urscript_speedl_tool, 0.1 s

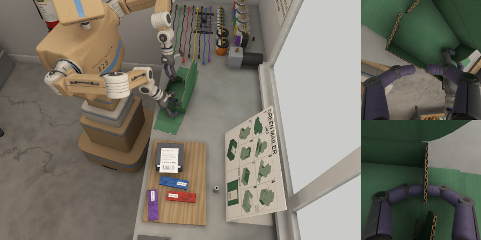R 7 1099 758, 65 74 -14, -23 1 -97, 0, tips 0 -3 127, 0 12 127. L -35 1009 909, 10 94 -34, 44 -34 -83, 17, tips 0 18 128, 0 -16 128. Base. Camera 1101, 1 84 54, 100 -2 0

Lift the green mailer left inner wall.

speedl(in_tool([0.001, -0.003, 0.001, 0.00, 0.00, 0.00]), a=5) # right
rq_move(255) # right
set_thumb([0.000, 0.000, 0.000]) # right
set_index([0.000, 0.000, 0.000]) # right
speedl(in_tool([0.214, -0.129, -0.011, 0.24, 0.30, 0.31]), a=5) # left
rq_move(210) # left
set_thumb([0.000, 0.032, 0.020]) # left
set_index([0.000, -0.040, 0.023]) # left
set_base([0.000, 0.000, 0.00])
